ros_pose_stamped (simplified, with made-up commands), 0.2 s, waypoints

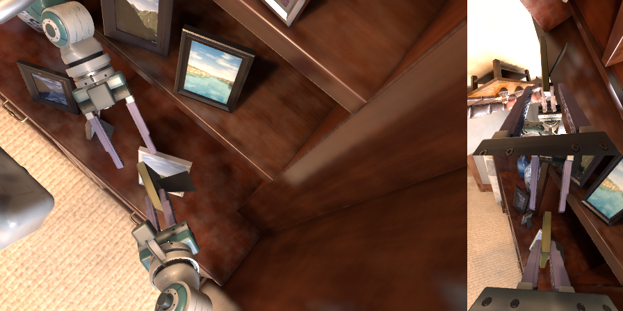R 338 33 393, -14 75 -64, 92 33 19, 14. L 304 112 413, 37 -75 -56, 93 32 19, 50. Camera 352 -85 1048, 19 28 -94, 98 -9 17
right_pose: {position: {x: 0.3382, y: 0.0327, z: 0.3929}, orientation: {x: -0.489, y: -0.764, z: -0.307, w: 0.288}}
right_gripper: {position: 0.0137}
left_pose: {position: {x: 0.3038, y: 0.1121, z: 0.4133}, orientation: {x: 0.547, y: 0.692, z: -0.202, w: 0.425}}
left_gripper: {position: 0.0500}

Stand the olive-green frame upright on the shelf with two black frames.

right_pose: {position: {x: 0.3389, y: 0.0327, z: 0.3935}, orientation: {x: -0.490, y: -0.763, z: -0.308, w: 0.289}}
right_gripper: {position: 0.0001}
left_pose: {position: {x: 0.3159, y: 0.0926, z: 0.4023}, orientation: {x: 0.543, y: 0.693, z: -0.202, w: 0.430}}
